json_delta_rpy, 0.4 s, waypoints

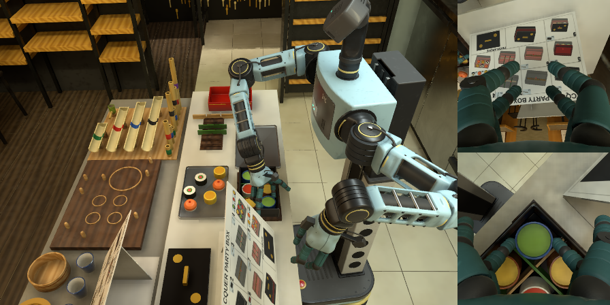R 297 107 866, -28 38 -88, 80 60 0, 112, tips 18 -79 124, 19 80 124, -19 33 131, -19 -33 131. L 298 481 1120, 32 -12 -94, 35 94 0, 34, tips 19 25 131, 19 -25 131, -19 -25 131, -19 25 131. Base. Camera 490 948 1898, -5 -73 -68, -99 11 -5

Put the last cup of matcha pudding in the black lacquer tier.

{"right": {"position": {"x": -0.3, "y": -0.6, "z": -4.9}, "rotation": {"roll": -0.3, "pitch": -0.4, "yaw": 0.0}, "thumb": {"thumb_x": 0.0, "thumb_y": -0.1, "thumb_z": -0.1}, "middle": {"middle_x": 0.0, "middle_y": -5.6, "middle_z": -0.9}, "ring": {"ring_x": 0.0, "ring_y": 5.6, "ring_z": -0.8}}, "left": {"position": {"x": -0.2, "y": -0.1, "z": -0.1}, "thumb": {"thumb_x": 0.0, "thumb_y": -0.2, "thumb_z": -0.2}, "index": {"index_x": 0.0, "index_y": 0.1, "index_z": 0.1}, "middle": {"middle_x": 0.0, "middle_y": 0.1, "middle_z": 0.1}, "ring": {"ring_x": 0.0, "ring_y": -0.1, "ring_z": 0.1}}, "base": {"forward": -0.2, "left": 0.0, "turn_left": 0.0}}
